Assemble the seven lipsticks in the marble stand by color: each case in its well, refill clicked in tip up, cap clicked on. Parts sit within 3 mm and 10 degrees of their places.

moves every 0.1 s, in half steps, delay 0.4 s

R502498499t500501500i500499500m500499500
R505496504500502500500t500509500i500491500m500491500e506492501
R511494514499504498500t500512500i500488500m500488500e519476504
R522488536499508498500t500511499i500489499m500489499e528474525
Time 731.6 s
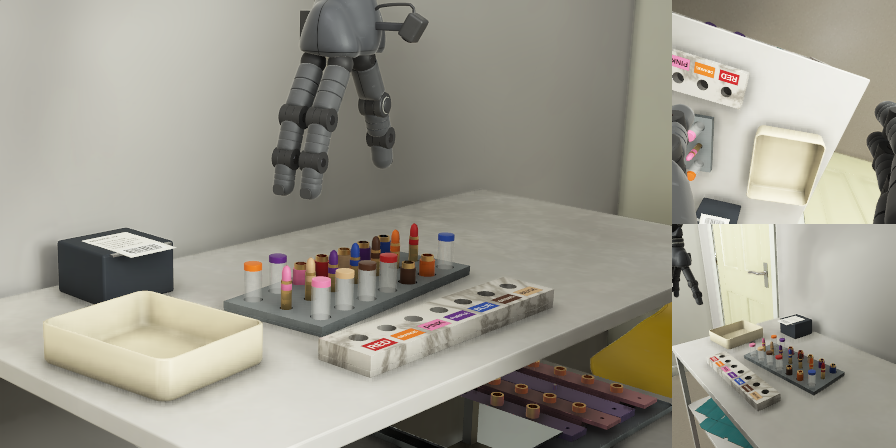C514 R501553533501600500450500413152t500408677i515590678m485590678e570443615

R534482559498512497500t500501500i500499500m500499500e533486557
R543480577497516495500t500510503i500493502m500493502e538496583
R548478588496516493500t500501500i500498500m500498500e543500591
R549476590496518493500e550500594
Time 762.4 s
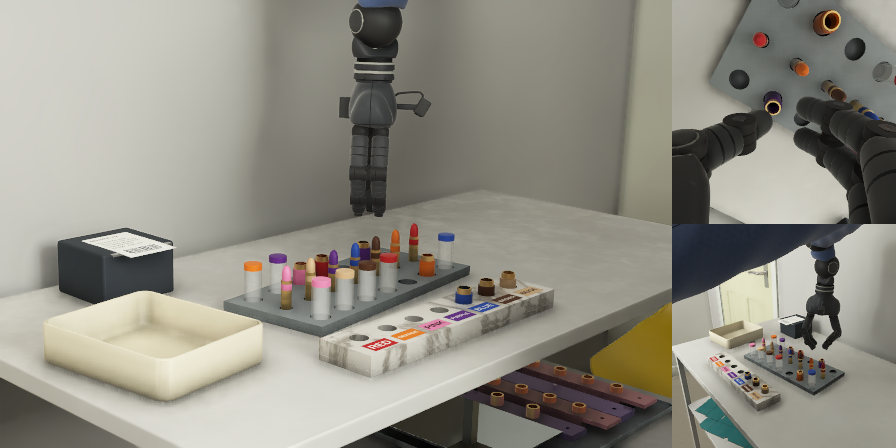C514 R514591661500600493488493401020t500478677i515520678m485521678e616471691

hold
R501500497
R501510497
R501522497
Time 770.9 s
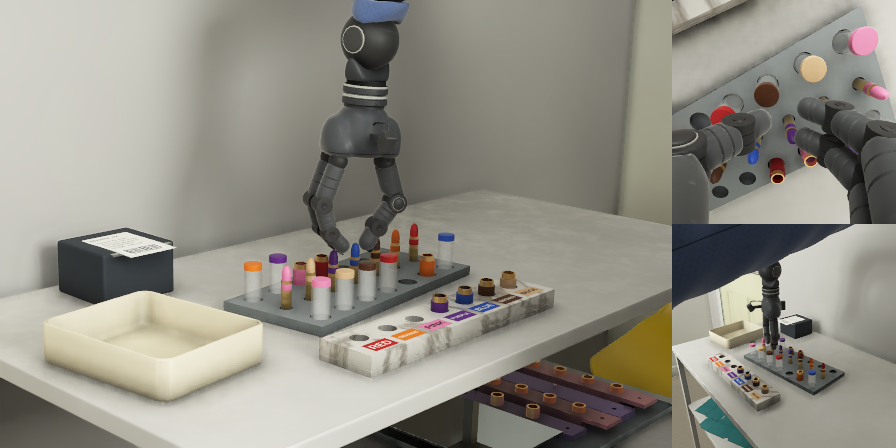C514 R506593617494600498406494468021t500477677i515521678m485521678e596478680

R459490533500534500500e484502486
R464498530500528500500
R473506521501522502500
R486506508
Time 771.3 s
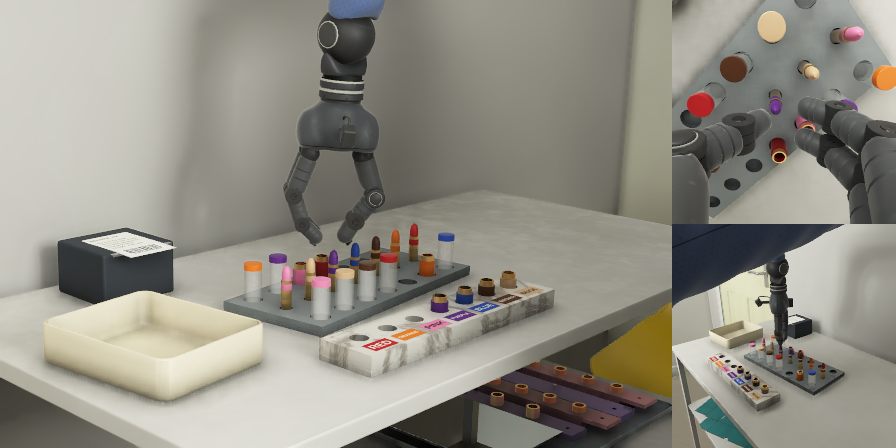C514 R498592623494600499400494494021t500477677i515521678m485521678e593476677

hold
hold
hold
R501510497
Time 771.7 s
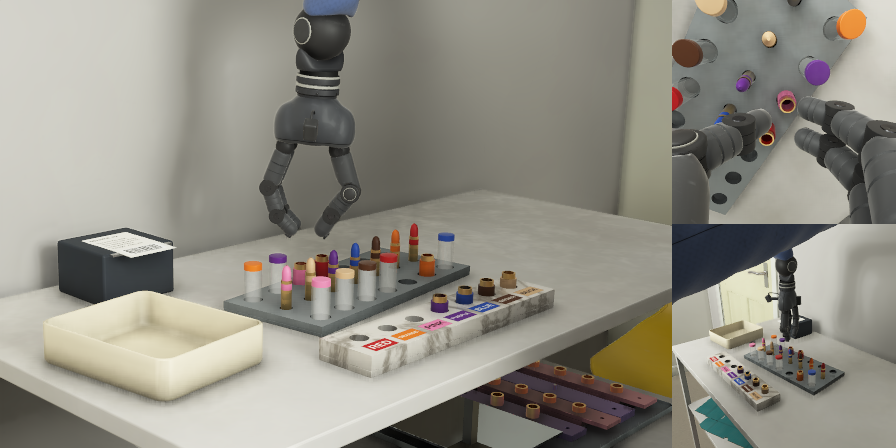C514 R491592630494600500401494515021t500477677i515521678m485521678e590477675

R501524497
R501540497
R501548497
R501548497e488528500
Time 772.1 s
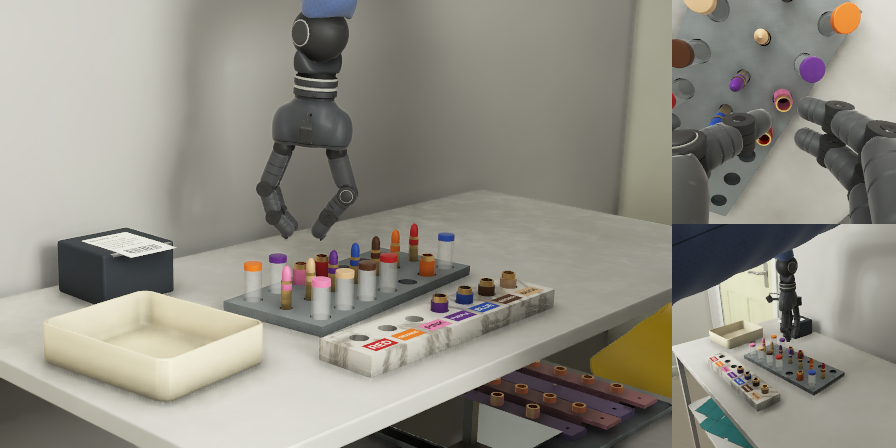C514 R490592630494600501402494516021t500477677i515521678m485521678e590477675

R501540497
R501524494
R502514496
hold
